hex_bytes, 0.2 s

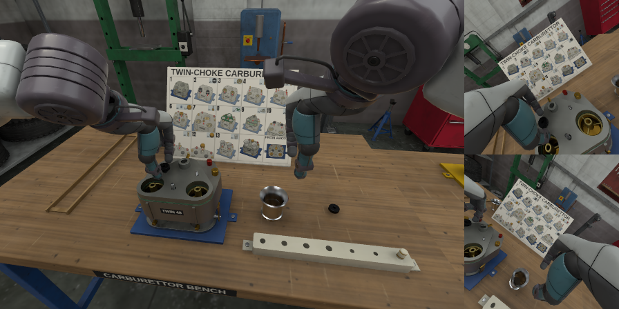R 117 240 319, 0 100 0, 2 0 100, 23, tips 21 28 153, 22 89 155, 8 54 93. L -160 299 381, 0 100 4, -17 4 -99, 20, tips 21 -30 153, 22 -85 155, 9 -55 86. Camera 1284, -1 59 81, 100 1 0

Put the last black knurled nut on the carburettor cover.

75C82D8B97F67F58A4D6A7FF8138007FF7E58008008008007F77FD751800800800D6980080080080080080080080E813
